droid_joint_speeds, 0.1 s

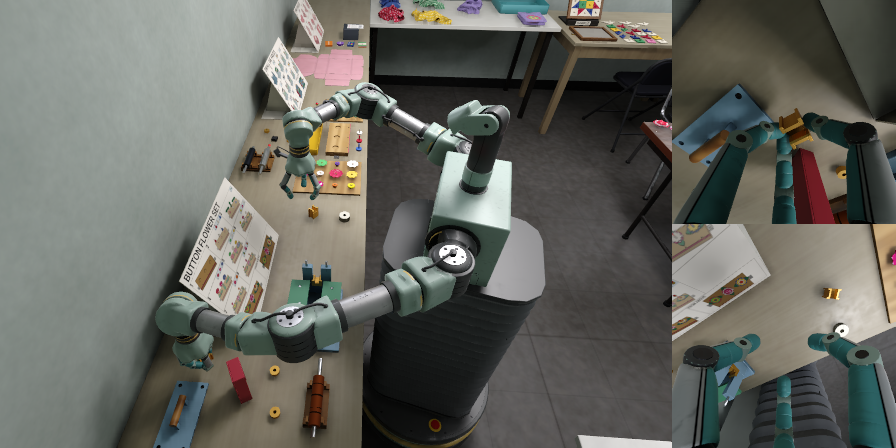R joints 105 21 -93 89 -113 113 -14, 521 -75 235, 0 1 -100, -71 -70 -1, 62, tips 0 -39 147, 34 19 146, -34 19 146. L joints 89 47 -102 51 -111 95 -107, 594 476 66, 0 0 -100, 13 -99 0, 14, tips 0 32 146, 6 -3 146, -6 -3 146. Torso joints 338. Base. Camera 112 828 1056, 22 -68 -70, -95 -31 0

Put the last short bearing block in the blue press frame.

[0.00, 0.00, 0.00, 0.00, 0.00, 0.00, 0.00, 0.56, 0.000, 0.000, 0.000, 0.000, 0.000, 0.000, 0.000, 0.000, 0.000, 0.46, 0.00, -0.16, 0.05, -0.07, 0.45, -0.18, 1.00, 0.000, 0.000, 0.000, 0.000, 0.000, 0.000, 0.000, 0.000, 0.000, 0.000, 0.000, 0.000, 0.00]
